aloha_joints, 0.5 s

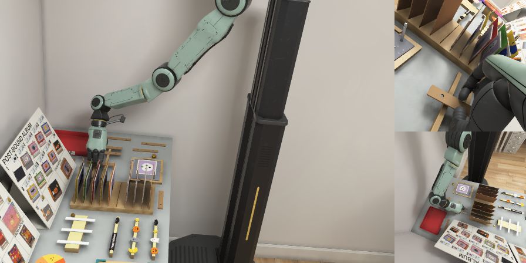R joints 20 27 36 36 -78 -121, 537 -45 22, 0 0 -100, 2 100 0, 6, tips 22 38 129, 24 71 131, 8 54 76, -13 51 67. Torso joints 823. Base. Camera 326 1595 1071, -10 -88 -46, -99 5 12
[0.342, 0.469, 0.622, 0.622, -1.369, -2.111, 0.05, 0.022, 0.038, 0.129, 0.024, 0.071, 0.131, 0.008, 0.054, 0.076, -0.013, 0.051, 0.067, 0.823, 0.000, 0.000, 0.000]

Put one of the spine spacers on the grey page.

[0.355, 0.283, 1.019, 0.621, -1.559, -1.981, 0.00, 0.022, 0.045, 0.126, 0.025, 0.065, 0.128, 0.008, 0.054, 0.076, -0.013, 0.051, 0.067, 0.823, 0.000, 0.000, 0.000]
